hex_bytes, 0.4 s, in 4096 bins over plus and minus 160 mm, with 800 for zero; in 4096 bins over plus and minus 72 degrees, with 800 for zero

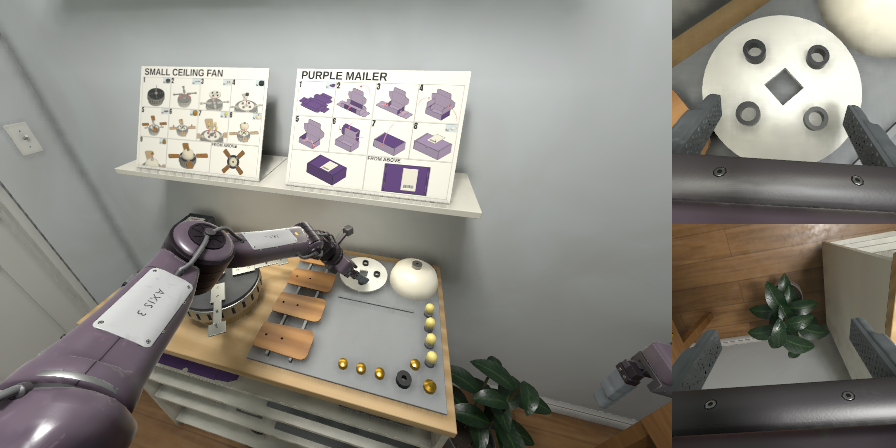R 460 437 155, 0 100 0, -95 0 32, 110. L 61 612 626, 55 77 32, 51 0 -86, 104. Base. Head 19 34. Camera 1492, 0 56 83, 100 0 0

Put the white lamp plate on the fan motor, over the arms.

8027FD80080080080000077A7FD8D47FF80F8030D3800800800800800
